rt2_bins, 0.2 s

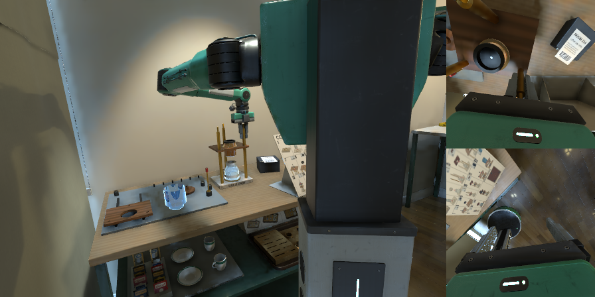R 479 -369 471, 0 0 -100, 0 -100 0, 110. L 607 259 251, 0 0 -100, 51 -86 0, 15. Base. Camera -578 164 461, 96 17 -22, 16 -98 -7

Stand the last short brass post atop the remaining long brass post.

0 128 128 128 128 128 128 0 128 128 128 128 128 128 190 128 128 128
